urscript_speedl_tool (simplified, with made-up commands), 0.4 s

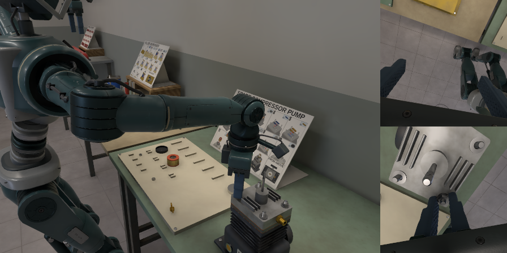R 120 408 544, 0 100 0, -28 0 -96, 17. L -516 93 1309, 0 100 0, 60 0 -80, 110. Base. Camera 605, 0 40 92, 100 0 0

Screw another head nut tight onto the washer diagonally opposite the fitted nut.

right: speedl(in_tool([0.000, 0.000, 0.000, 0.00, 0.00, -0.01]), a=5)
right: rq_move(255)
left: speedl(in_tool([0.000, 0.000, 0.000, 0.00, 0.00, 0.00]), a=5)
left: rq_move(0)
set_base([0.000, 0.000, 0.000])
